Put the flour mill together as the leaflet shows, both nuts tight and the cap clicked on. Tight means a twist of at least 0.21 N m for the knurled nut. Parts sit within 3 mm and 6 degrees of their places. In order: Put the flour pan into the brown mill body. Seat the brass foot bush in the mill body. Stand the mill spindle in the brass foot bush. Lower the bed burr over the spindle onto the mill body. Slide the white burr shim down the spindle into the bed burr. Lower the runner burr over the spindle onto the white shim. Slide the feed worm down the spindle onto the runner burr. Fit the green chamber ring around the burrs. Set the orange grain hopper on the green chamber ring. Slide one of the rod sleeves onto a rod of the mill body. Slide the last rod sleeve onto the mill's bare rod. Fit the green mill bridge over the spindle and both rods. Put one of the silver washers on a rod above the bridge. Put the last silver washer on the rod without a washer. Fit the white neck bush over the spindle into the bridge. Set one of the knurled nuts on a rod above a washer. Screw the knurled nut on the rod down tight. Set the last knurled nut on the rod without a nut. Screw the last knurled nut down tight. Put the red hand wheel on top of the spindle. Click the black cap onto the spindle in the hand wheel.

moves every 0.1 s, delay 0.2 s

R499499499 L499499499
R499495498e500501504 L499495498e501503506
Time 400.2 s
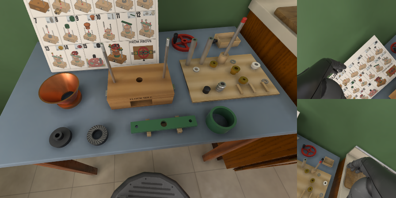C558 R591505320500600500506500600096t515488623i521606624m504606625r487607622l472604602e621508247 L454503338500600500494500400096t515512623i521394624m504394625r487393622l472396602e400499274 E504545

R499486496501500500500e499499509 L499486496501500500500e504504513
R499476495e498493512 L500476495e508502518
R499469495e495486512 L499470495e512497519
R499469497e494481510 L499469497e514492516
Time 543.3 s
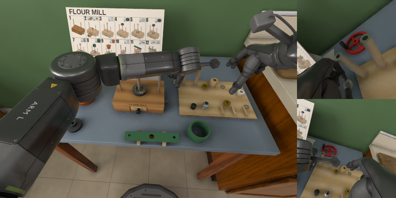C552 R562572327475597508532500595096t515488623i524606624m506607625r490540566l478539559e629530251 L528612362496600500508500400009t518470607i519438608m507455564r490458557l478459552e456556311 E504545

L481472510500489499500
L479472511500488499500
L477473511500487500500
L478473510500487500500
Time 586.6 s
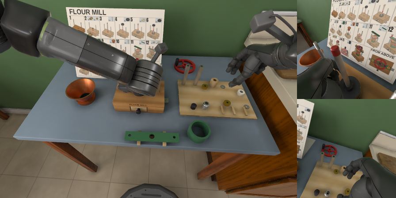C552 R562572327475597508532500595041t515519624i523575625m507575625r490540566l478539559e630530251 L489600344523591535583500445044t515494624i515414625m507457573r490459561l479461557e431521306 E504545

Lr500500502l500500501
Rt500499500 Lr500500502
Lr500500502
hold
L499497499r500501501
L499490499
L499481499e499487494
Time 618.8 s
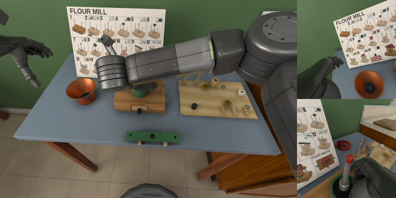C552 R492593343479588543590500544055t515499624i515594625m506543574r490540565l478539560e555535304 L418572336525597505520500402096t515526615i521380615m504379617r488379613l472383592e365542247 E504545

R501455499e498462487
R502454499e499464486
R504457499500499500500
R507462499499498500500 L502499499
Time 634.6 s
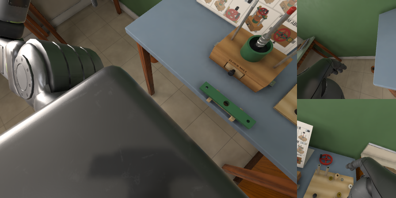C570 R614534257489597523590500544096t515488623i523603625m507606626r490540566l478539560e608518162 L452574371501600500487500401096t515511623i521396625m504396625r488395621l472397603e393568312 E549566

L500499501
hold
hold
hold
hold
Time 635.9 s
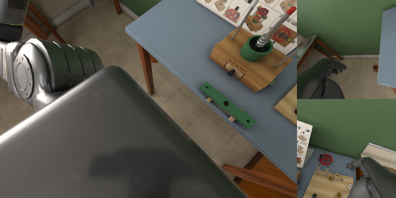C570 R614535257489597523590500544096t515488623i523603625m507606626r490540566l478539560e608519162 L449575372500600500489500401096t515511623i521396625m504396625r488395621l472397603e392569310 E549566

L500500501 B497518494
B495527490
B494536487
B492544484
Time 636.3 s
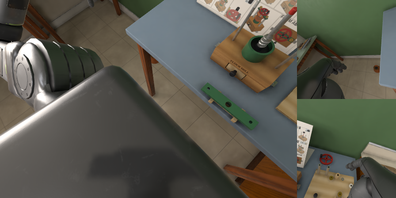C570 R614535257488596523590500544096t515488623i523603625m507606626r490540566l478539560e608519162 L449574373500600500489500401096t515511623i521396625m504396625r488395621l472397603e392569310 E549566

B492551482
R499499502 B491555480
B490561478
B489565477
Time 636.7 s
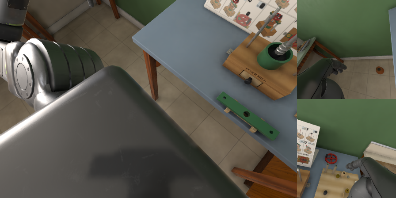C570 R614534257489597523590500545096t515488623i523603625m507606626r490540566l478539560e611519161 L449575373500600500489500401096t515511623i521396625m504396625r488395621l472397603e394569308 E549566

B489568475
B489568475
B489570475
B490567476
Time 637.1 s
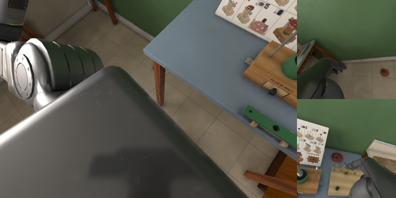C570 R614534257489597523590500544096t515488623i523603625m507606626r490540566l478539560e608519162 L449575373500600500489500401096t515511623i521396625m504396625r488395621l472397603e392569310 E549566

B490564477
B490561478
B490557480
B492550482
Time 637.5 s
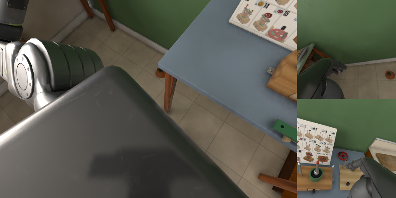C570 R614534257489597523590500544096t515488623i523603625m507606626r490540566l478539560e608519162 L449575372500600500489500401096t515511623i521396625m504396625r488395621l472397603e392569310 E549566

B493543484
B494535487
B495527490
B497519493
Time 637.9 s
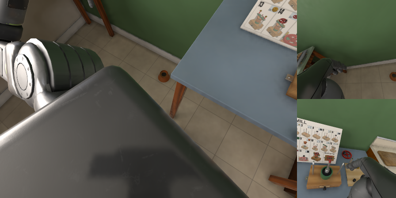C570 R615534257489597523590500544096t515488623i523603625m507606626r490540566l478539560e611519161 L449575372501600500489500401096t515511623i521396625m504396625r488395621l472397603e394569308 E549566

B498510496
B498504496
B494505491
B489511482
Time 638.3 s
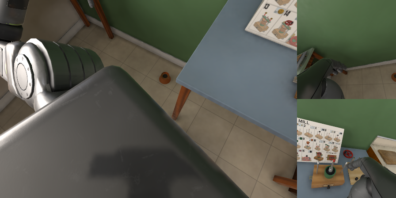C570 R615534257489597523590500544096t515488623i523603625m507606626r490540566l478539560e609519161 L449575372500600500489500401096t515511623i521396625m504396625r488395621l472397603e393569310 E549566

B483517472
B478523463
B472529455
B468534448
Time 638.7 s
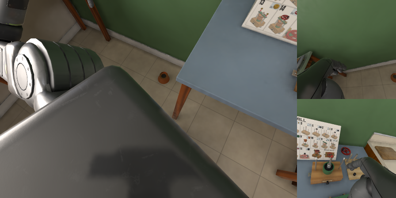C570 R614535257488597523590500545096t515488623i523603625m507606626r490540566l478539560e610519164 L449574372500600500489500401096t515511623i521396625m504396625r488395621l472397603e392569309 E549566

B464539439
B461543432
B458546428
B455549423
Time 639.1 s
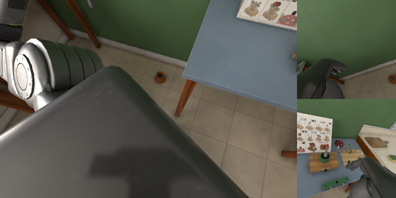C570 R614535257488597523590500544096t515488623i523603625m507606626r490540566l478539560e608519162 L449574373500600500489500401096t515511623i521396625m504396625r488395621l472397603e392569310 E549566

B453552419
B452555416
L500500501 B451556414
B450557412
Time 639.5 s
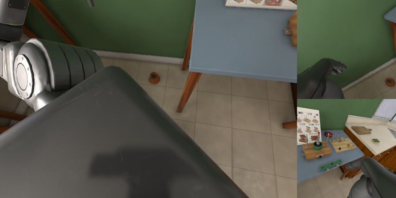C570 R614535257488597523590500544096t515488623i523603625m507606626r490540566l478539560e608519163 L449574373500600500489500401096t515511623i521396625m504396625r488395621l472397603e392569311 E549566

B449557411
B450557413
B451555415
B453553419
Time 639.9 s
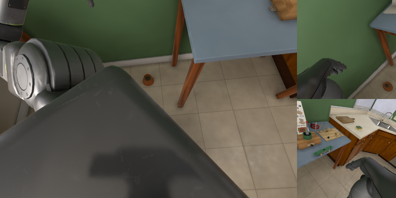C570 R614535257488597523590500544096t515488623i523603625m507606626r490540566l478539560e614519166 L449574372500600500489500401096t515511623i521396625m504396625r488395621l472397603e393569307 E549566

B455550423
B457548426
B461543433
B464539439
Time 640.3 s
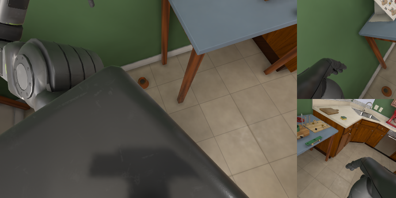C570 R615534257489597523590500544096t515488623i523603625m507606626r490540566l478539560e609519162 L449575373500600500489500401096t515511623i521396625m504396625r488395621l472397603e393569311 E549566

B468534446
B474528455
B478523462
B483518471
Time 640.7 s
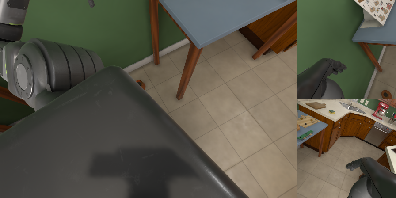C570 R615534257489597523590500544096t515488623i523603625m507606626r490540566l478539560e612519164 L450575373501600500489500401096t515511623i521396625m504396625r488395621l472397603e394569309 E549566

B488512480
B493506490
hold
hold
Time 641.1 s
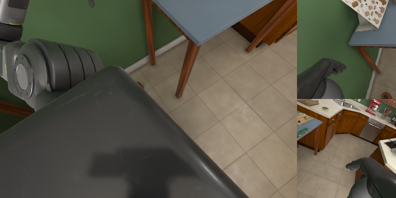C570 R615534257489597523590500544096t515488623i523603625m507606626r490540566l478539560e609519162 L450575372500600500489500401096t515511623i521396625m504396625r488395621l472397603e393569310 E549566

hold
hold
hold
hold
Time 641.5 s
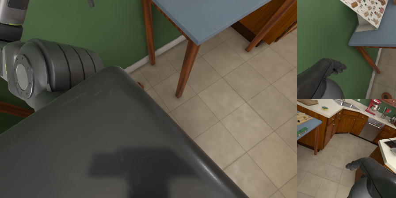C570 R614535257488597523590500544096t515488623i523603625m507606626r490540566l478539560e608519162 L449575372500600500489500401096t515511623i521396625m504396625r488395621l472397603e392569310 E549566

hold
hold
L502506499500498500500m500499500
L502515498500496500500t500505498i500495497m500494498r500495499l500496497
L502530496500492500500e497507487
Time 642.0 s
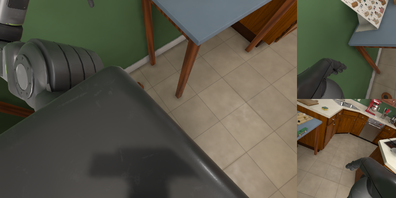C570 R614534257489597523590500544096t515488623i523603625m507606626r490540566l478539560e608519162 L449575372500600500489500401096t515511623i521396625m504396625r488395621l472397603e392569310 E549566

L503542494500488500500i500496498m500496499e496508484
L504553493500485500500e496508483
L504558493500484500500e496505485
L504558493500484500500e498504490
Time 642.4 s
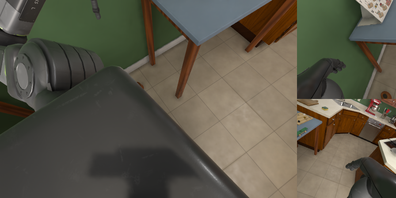C570 R614535257489597523590500544096t515488623i523603625m507606626r490540566l478539560e608519162 L450587371500600500501500400096t515515621i522391622m504390624r488390620l472393600e391571306 E549566

L504558493500484500500e499501496
L504559492500484500500e498488505
L504560492500484500500e500475518
L504559492500484501500e504468532
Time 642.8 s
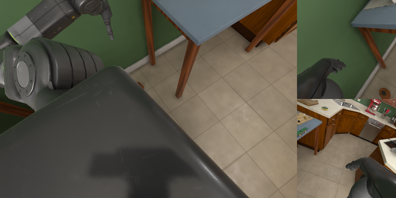C570 R614534257489597523590500544096t515488623i523603625m507606626r490540566l478539560e608519162 L451609368501600500521500402096t515516621i522391622m504390624r488390620l472393600e390572302 E549566

L505559492500484500500e514465546
L505559491500485500500e523464556
L504557490501486500500e538462567
L504557488501487500500
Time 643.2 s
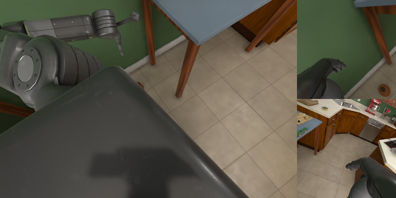C570 R614535257489597523590500544096t515488623i523603625m507606626r490540566l478539560e608519162 L453632365500600500541500409096t515516621i522391622m504390624r488390620l472393600e391562312 E549566

L505556486500489500500
L506556484500490500500e571502557
L507556482500491500500e564521541
L507555479500492500500e553536525
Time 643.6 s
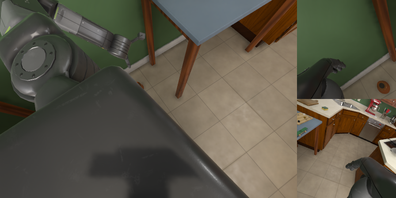C570 R614535257489597523590500544096t515488623i523603625m507606626r490540566l478539560e608519162 L454654361500600500554500416096t515516621i521391622m504390624r488390620l472393600e410550338 E549566

L507555477500494500500e541544512
L506554476500495500500e532548503
L506554475e531548498
L506554475499497500500
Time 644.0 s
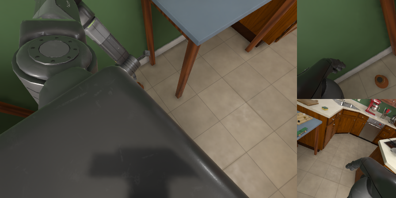C570 R614535257489597523590500544096t515488623i523603625m507606626r490540566l478539560e608519162 L457678352500600501562501422096t515516621i522391622m504390624r488390620l472393600e434566350 E549566

L507554475500497500500
L506553475500497500500
L507553475500497500500
L506552476500497500500
